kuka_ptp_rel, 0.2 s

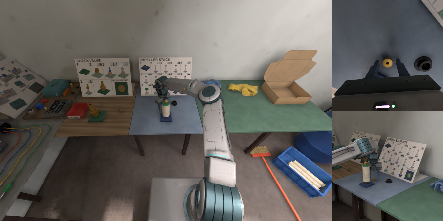R joints 12 76 63 68 114 -71 3, 681 183 821, 0 0 -100, 71 -71 0, 48. Torso joints 514. Camera 3 151 1525, 67 1 -74, 1 -100 0

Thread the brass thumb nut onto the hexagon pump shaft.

PTP_REL {A1 -0.22, A2 0.51, A3 -0.29, A4 -0.22, A5 -0.25, A6 0.38, A7 0.04}
